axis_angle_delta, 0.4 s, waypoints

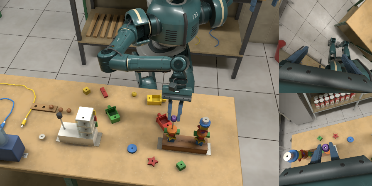R 584 -263 201, 53 -30 -80, -49 -87 0, 24. L 273 315 376, 0 0 -100, 0 -100 0, 110. Base. Camera 1172 -633 1114, -62 24 -75, 36 93 0

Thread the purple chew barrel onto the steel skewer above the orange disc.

right position: -0.2 0.1 -5.1; rotation: -0.53 -0.85 0.01 2.5; gripper: 2.0
left position: 0.0 0.0 0.0
